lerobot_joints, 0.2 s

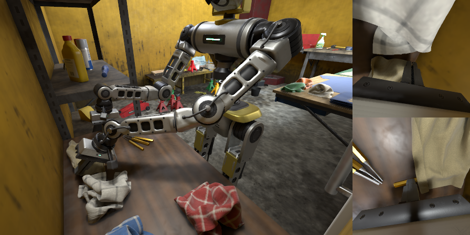R joints 32 2 -7 74 5 -98 95, 534 -204 847, 14 0 -99, 99 2 14, 0. L joints 50 -4 -54 42 17 -40 -42, 656 -23 851, 67 -23 -71, 74 11 66, 3. Torso joints 484. Base. Camera 590 515 1269, -46 -76 -46, -85 52 -2
{"right_j1.pos": 31.8, "right_j2.pos": 2.2, "right_j3.pos": -6.6, "right_j4.pos": 74.1, "right_j5.pos": 4.7, "right_j6.pos": -97.5, "right_j7.pos": 94.7, "right_grip.pos": 0, "left_j1.pos": 49.9, "left_j2.pos": -4.1, "left_j3.pos": -53.6, "left_j4.pos": 42.2, "left_j5.pos": 16.8, "left_j6.pos": -39.7, "left_j7.pos": -41.5, "left_grip.pos": 3, "t1.pos": 484.0, "forward.pos": 0.0, "left.pos": 0.0, "turn_left.pos": 0.0}

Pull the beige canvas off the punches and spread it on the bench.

{"right_j1.pos": 29.7, "right_j2.pos": 2.6, "right_j3.pos": -6.4, "right_j4.pos": 76.9, "right_j5.pos": 4.8, "right_j6.pos": -98.3, "right_j7.pos": 94.5, "right_grip.pos": 0, "left_j1.pos": 49.9, "left_j2.pos": -4.2, "left_j3.pos": -53.6, "left_j4.pos": 42.2, "left_j5.pos": 16.7, "left_j6.pos": -39.7, "left_j7.pos": -41.5, "left_grip.pos": 1, "t1.pos": 483.9, "forward.pos": 0.0, "left.pos": 0.0, "turn_left.pos": 0.0}
